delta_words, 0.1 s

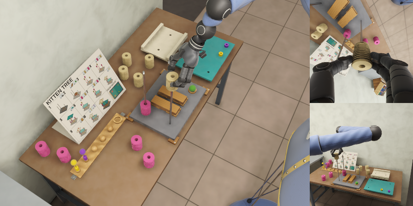R 68 1085 872, -45 88 -19, 33 -4 -94, 45, tips 0 -34 175, 15 33 178, -15 35 177. Base. Camera 1501, -1 83 56, 100 1 0

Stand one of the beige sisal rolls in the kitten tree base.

R down 37 tipaway 0 close 14t500527491i500477494m500477494
